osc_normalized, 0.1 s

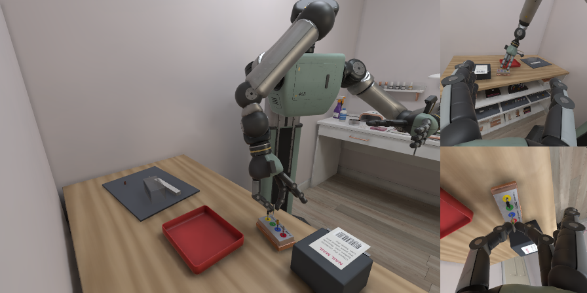R 523 -374 95, 32 14 -94, -1 99 15, 2, tips 0 -11 145, 23 89 140, 0 9 147, -23 81 144. L 479 50 266, 0 -100 -7, -100 -1 5, 126, tips 0 76 145, 23 -74 147, 0 -74 147, -23 -74 147. Base. Camera 988 -640 453, -92 23 -33, 25 97 -1

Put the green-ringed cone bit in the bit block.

[-0.002, -0.002, -0.022, 0.000, 0.000, 0.000, 1.00, 0.000, 0.000, 0.000, 0.000, 0.000, 0.000, 0.000, 0.000, 0.000, 0.000, 0.000, 0.000, 0.000, 0.000, 0.000, 0.000, 0.000, 0.000, -1.00, 0.000, 0.000, 0.000, 0.000, 0.000, 0.000, 0.000, 0.000, 0.000, 0.000, 0.000, 0.000, 0.000, 0.000, 0.000]
